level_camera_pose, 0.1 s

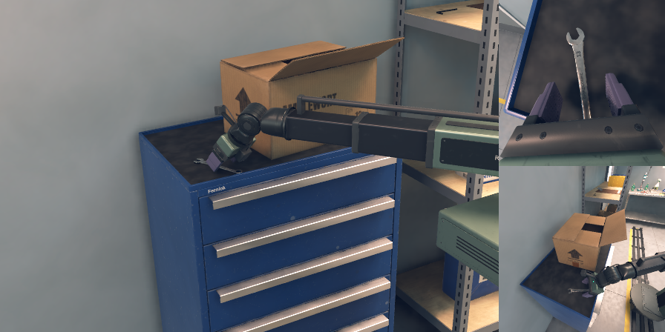R -106 699 1634, -49 76 42, 65 0 76, 66. Camera 730, -2 40 91, 100 5 0
R473675658451576542565500576066

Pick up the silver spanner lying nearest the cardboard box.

R473676658
